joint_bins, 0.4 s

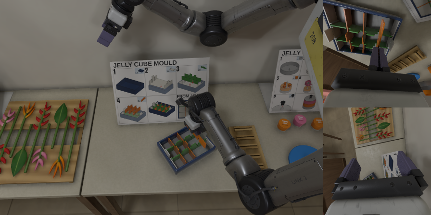R joints 43 11 -16 90 26 -90 14, 672 -174 459, 57 24 -78, 17 -97 -17, 94. L joints 15 5 -59 90 15 -93 9, 329 -39 127, 0 0 -100, -77 -64 0, 2. Torso joints 635. Base. Camera 383 464 960, 10 -58 -81, -99 -14 -2

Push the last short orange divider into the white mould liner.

128 128 128 128 128 128 128 255 127 126 127 114 126 141 126 1 128 128 128 128
